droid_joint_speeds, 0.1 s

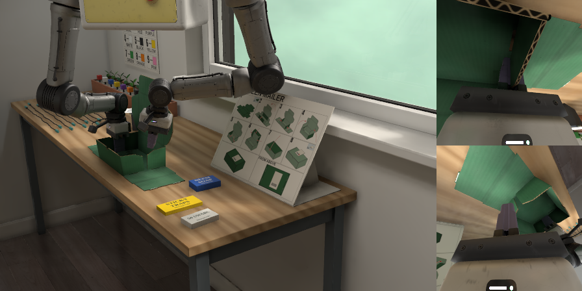R joints 34 10 -113 109 18 -74 102, 129 77 903, 5 26 -96, -23 94 25, 0. L joints -10 13 -2 89 13 -79 -37, 320 313 804, 0 0 -100, 63 78 0, 3. Torso joints 578. Base. Camera -1323 -676 1421, 89 32 -31, 33 -94 -3

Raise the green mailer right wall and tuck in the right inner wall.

[-0.68, 0.59, 0.17, 0.18, -1.19, 0.31, 1.10, 1.00, 0.04, 0.03, 0.05, -0.06, 0.22, -0.09, -0.10, 1.00, -0.002, 0.000, 0.000, 0.00]
